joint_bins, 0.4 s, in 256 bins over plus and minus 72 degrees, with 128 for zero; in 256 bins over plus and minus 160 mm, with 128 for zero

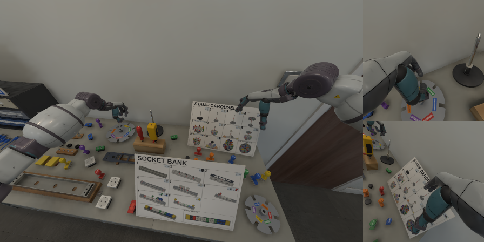R joints 90 76 -63 120 -103 62 -160, 637 -328 1084, -1 0 -100, 91 42 -1, 119, tips 21 -14 152, 30 130 154, 6 130 154. L joints 65 52 -39 85 63 -59 17, 828 392 913, -2 -20 -98, -100 9 0, 11, tips 24 -36 133, 26 -81 135, 8 -54 93. Torso joints 488. Base. Head 0 42. Camera 195 0 1459, 74 0 -67, 0 -100 0

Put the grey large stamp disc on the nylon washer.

128 128 128 128 128 128 128 255 128 128 128 128 128 128 128 128 128 129 131 128 127 125 127 126 24 128 128 128 128 128 128 128 128 128 128 128 128 128 128 128
